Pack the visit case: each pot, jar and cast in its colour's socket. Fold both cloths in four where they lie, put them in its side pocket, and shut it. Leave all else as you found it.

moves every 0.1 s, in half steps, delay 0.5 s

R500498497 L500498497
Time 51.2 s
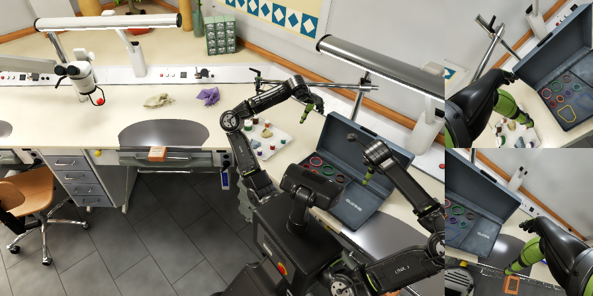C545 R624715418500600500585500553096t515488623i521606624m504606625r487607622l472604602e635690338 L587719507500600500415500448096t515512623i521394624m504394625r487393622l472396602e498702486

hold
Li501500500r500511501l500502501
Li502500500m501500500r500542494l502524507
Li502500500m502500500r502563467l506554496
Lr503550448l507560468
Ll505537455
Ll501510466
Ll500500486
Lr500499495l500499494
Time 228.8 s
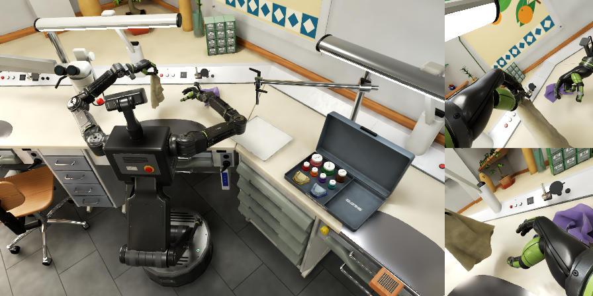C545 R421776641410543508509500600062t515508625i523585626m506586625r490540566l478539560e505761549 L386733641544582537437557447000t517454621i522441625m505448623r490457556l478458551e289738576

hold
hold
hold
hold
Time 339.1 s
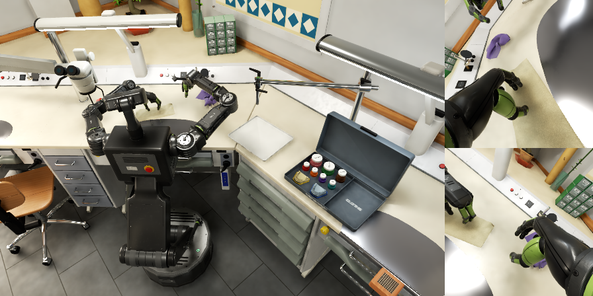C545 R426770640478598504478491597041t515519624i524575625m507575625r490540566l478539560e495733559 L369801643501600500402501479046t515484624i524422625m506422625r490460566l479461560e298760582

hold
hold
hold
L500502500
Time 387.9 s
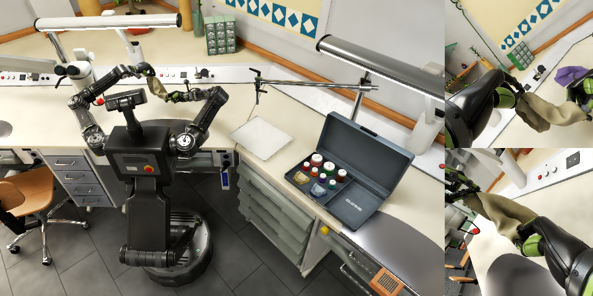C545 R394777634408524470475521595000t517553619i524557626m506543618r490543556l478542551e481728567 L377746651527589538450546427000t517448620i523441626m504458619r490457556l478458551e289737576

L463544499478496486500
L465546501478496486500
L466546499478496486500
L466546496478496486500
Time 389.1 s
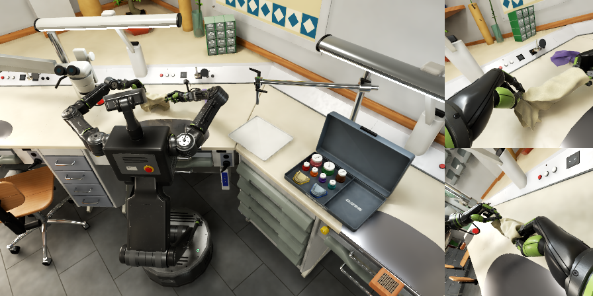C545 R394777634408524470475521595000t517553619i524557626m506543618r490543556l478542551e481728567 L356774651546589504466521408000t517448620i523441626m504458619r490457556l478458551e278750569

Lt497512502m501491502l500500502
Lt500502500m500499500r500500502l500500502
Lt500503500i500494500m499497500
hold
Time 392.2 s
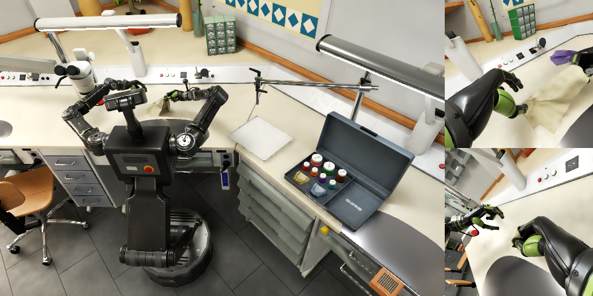C545 R393774636407528475479518596000t517553619i524557626m506543618r490543556l478542551e480726567 L356774651547588503466521408037t514480625i524427625m506427626r490460566l478461559e278751569

R501436517533522463500e479448479
R505444510531518466500e498474485
R509452502525514469500e515500492
R515454498522514469500m499497499e525518499
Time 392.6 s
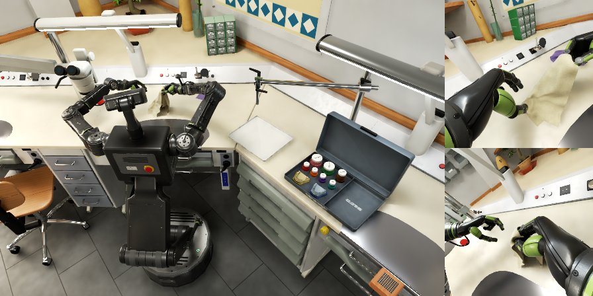C545 R390765644411546494494501600000t517553619i524557626m506543618r490543556l478542551e476715565 L356774651547588503466521408037t514480625i524427625m506427626r490460566l478461559e278751568

R518454492522514466500e524522500
R521450489522514466500e518518500
R522448485521516465500m500497499e513512501
R527446479521518465500e510506498
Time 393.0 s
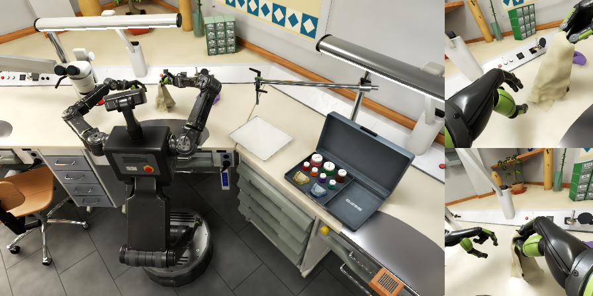C545 R390753648427566519505478597000t517553619i524557626m506543618r490543556l478542551e475708561 L356774651547588503466521408037t514480625i524427625m506427626r490460566l478461559e278751569

R530448473518516468500e507500495
R532452470515516471500e507500495
R532456470513516474500e507498495
R529464470509514478500e504498496
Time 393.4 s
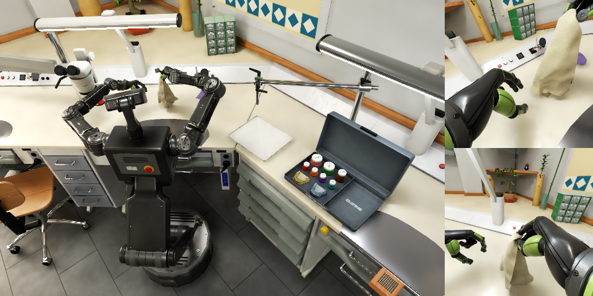C545 R395744647448577537507461592000t515556618i524557625m505543618r490543556l478542551e480712561 L356775651547588503466521408037t514480625i524427625m506427626r490460566l478461559e278751569

R524470473506510481500t505515491e504498496
R520476478504508487500e503498497
R515484484504506493500e503498497
R509492490501504496500e501500499
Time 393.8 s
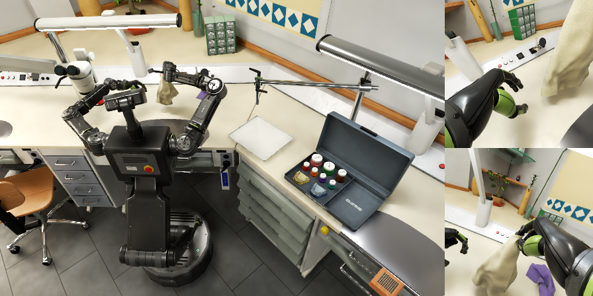C545 R402733642472581552507448585000t514558617i524555625m504542618r490543556l478542551e482711559 L356774651547588503466521408037t514480625i524427625m506427626r490460566l478461559e278751569

hold
R501498499500500500500
R501498499
hold
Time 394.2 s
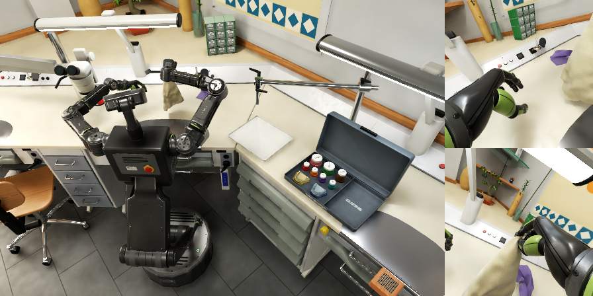C545 R407728638486581557507443582000t514559617i524555625m504542619r490543556l478542551e483711558 L356774651547588503466521408037t514480625i524427625m506427626r490460566l478461559e278751569

hold
hold
R504498496
hold
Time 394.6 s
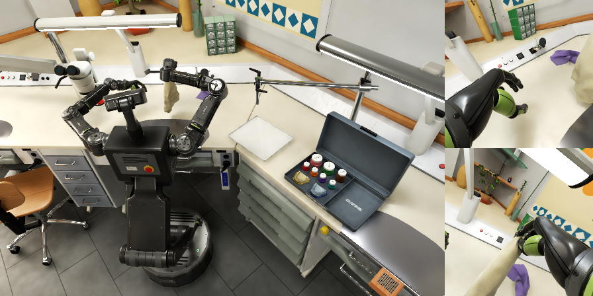C545 R407727637488581558507443582000t514559617i524555625m504542619r490543556l478542551e483711558 L356774651547588503466521408037t514480625i524427625m506427626r490460566l478461559e278751569

hold
hold
hold
hold
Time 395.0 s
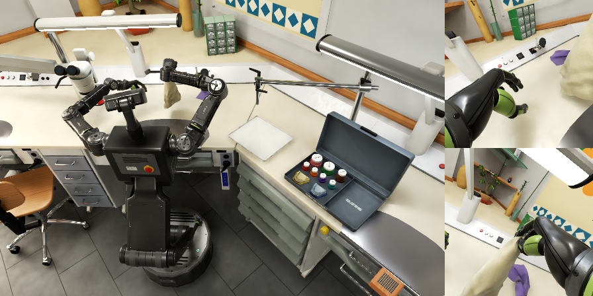C545 R408727637488581558507443582000t514559617i524555625m504542619r490543556l478542551e483711558 L356774651547588503466521408037t514480625i524427625m506427626r490460566l478461559e278751569

hold
hold
hold
hold
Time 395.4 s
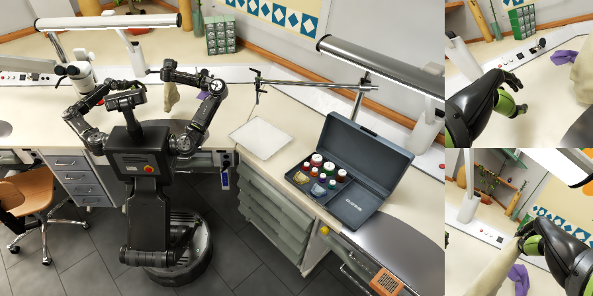C545 R408727637488581558507443582000t514559617i524555625m504542619r490543556l478542551e483711558 L356774651547588503466521408037t514480625i524427625m506427626r490460566l478461559e278751569

hold
hold
hold
hold
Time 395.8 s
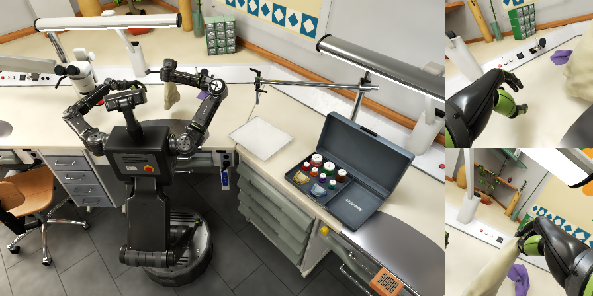C545 R408727637488581558507443582000t514559617i524555625m504542619r490543556l478542551e483711558 L356774651547588503466521408037t514480625i524427625m506427626r490460566l478461559e278751569

hold
hold
hold
hold
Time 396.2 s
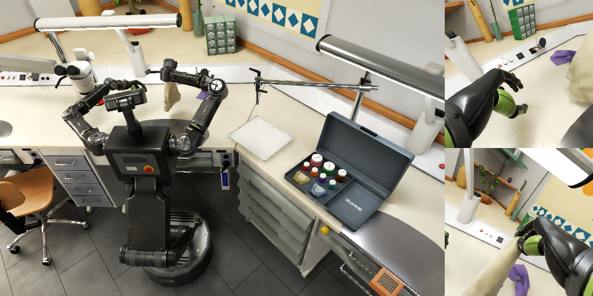C545 R408727637488581558507443582000t514559617i524555625m504542619r490543556l478542551e483711558 L356774651547588503466521408037t514480625i524427625m506427626r490460566l478461559e278751569

hold
hold
hold
hold
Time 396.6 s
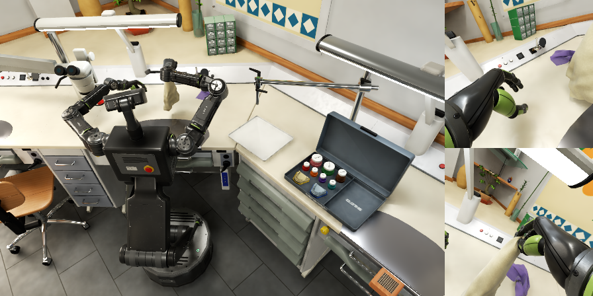C545 R408727637488581558507443582000t514559617i524555625m504542619r490543556l478542551e483711558 L356774651547588503466521408037t514480625i524427625m506427626r490460566l478461559e278751569

hold
hold
hold
hold
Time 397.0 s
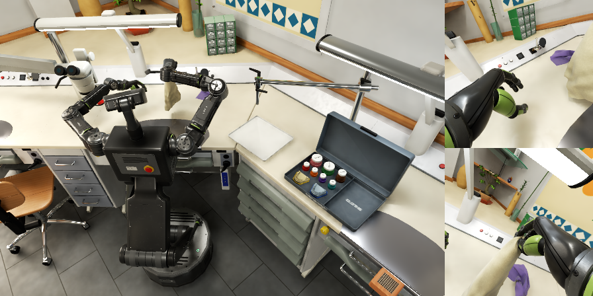C545 R408727637488581558507443582000t514559617i524555625m504542619r490543556l478542551e483711558 L356774651547588503466521408037t514480625i524427625m506427626r490460566l478461559e278751569

hold
hold
hold
hold
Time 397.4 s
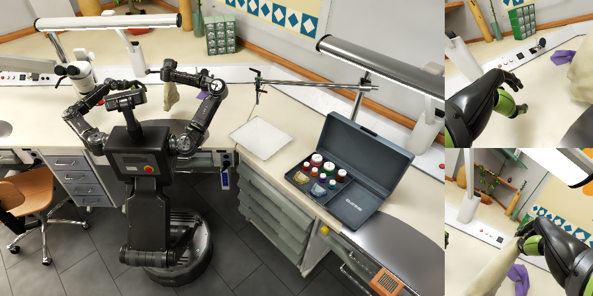C545 R408727637488581558507443582000t514559617i524555625m504542619r490543556l478542551e483711558 L356774651547588503466521408037t514480625i524427625m506427626r490460566l478461559e278751569

hold
hold
hold
hold
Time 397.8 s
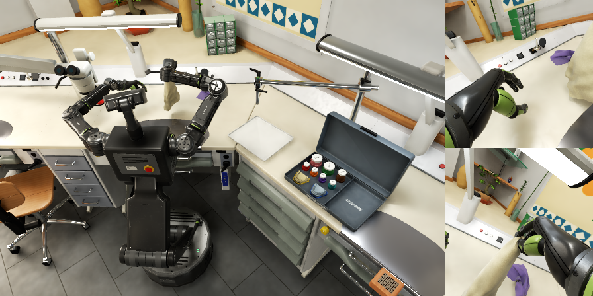C545 R408727637488581558507443582000t514559617i524555625m504542619r490543556l478542551e483711558 L356774651547588503466521408037t514480625i524427625m506427626r490460566l478461559e278751569

hold
hold
hold
hold
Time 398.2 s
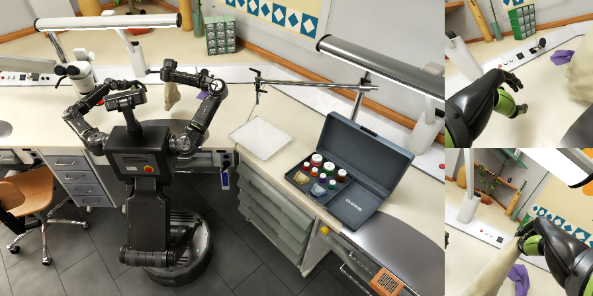C545 R408727637488581558507443582000t514559617i524555625m504542619r490543556l478542551e483711558 L356774651547588503466521408037t514480625i524427625m506427626r490460566l478461559e278751569

hold
hold
hold
hold
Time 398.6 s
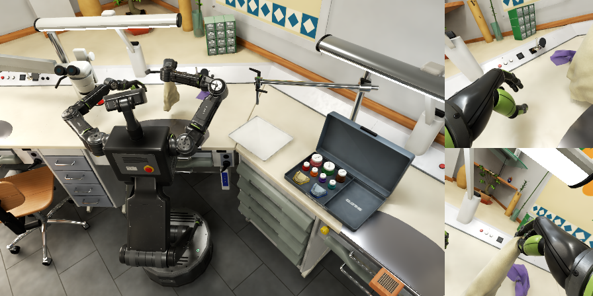C545 R408727637488581558507443582000t514559617i524555625m504542619r490543556l478542551e483711558 L356774651547588503466521408037t514480625i524427625m506427626r490460566l478461559e278751569

hold
hold
hold
hold
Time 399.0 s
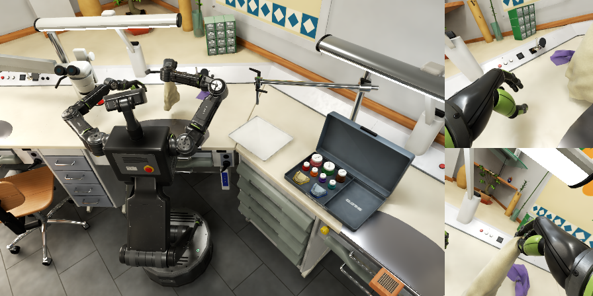C545 R408727637488581558507443582000t514559617i524555625m504542619r490543556l478542551e483711558 L356774651547588503466521408037t514480625i524427625m506427626r490460566l478461559e278751569

hold
hold
hold
hold
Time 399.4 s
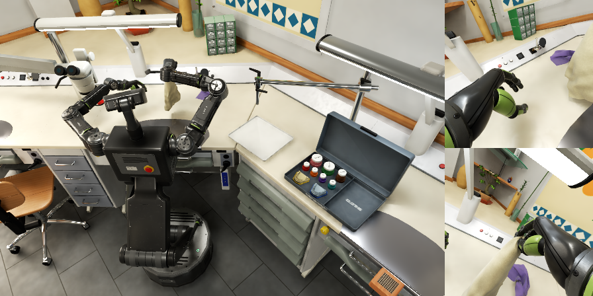C545 R408727637488581558507443582000t514559617i524555625m504542619r490543556l478542551e483711558 L356774651547588503466521408037t514480625i524427625m506427626r490460566l478461559e278751569

hold
hold
hold
hold
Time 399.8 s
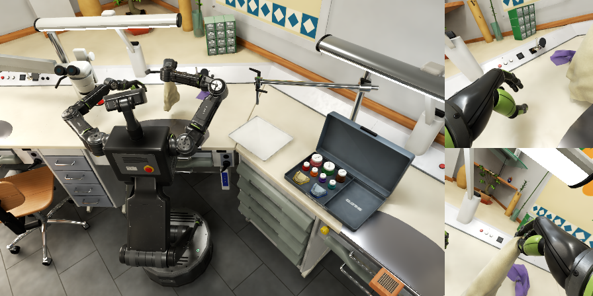C545 R408727637488581558507443582000t514559617i524555625m504542619r490543556l478542551e483711558 L356774651547588503466521408037t514480625i524427625m506427626r490460566l478461559e278751569

hold
hold
hold
hold
R503496497500494500500 L503498497
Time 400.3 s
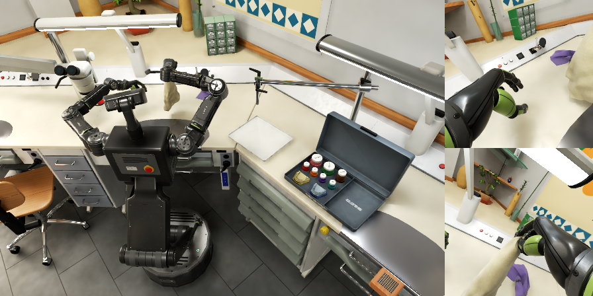C545 R408727637488581558507443582000t514559617i524555625m504542619r490543556l478542551e483711558 L356774651547588503466521408037t514480625i524427625m506427626r490460566l478461559e278751569

R503496497500486500500 L505498494500498500500i500499500m500499500
R503498497500478500500 L509498492499498499500
R504500496500470500500 L509496492497500497500
R503498494501466501500 L511496491496500499500e501494501
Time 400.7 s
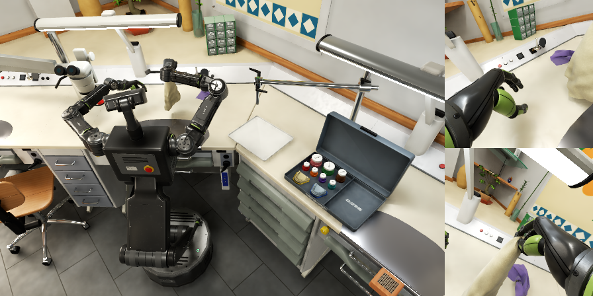C545 R408727637488581558507443582000t514559617i524555625m504542619r490543556l478542551e483711558 L356774651547588503466521408037t514480625i524427625m506427626r490460566l478461559e278751569

R503498497501466501500 L511498491496498499500e502490504
R501498496500466500500 L511498491497498497500
R501498496500466500500 L508498491t501501500i500499500
R501496496501466501500e518514492 L508496491499498499500
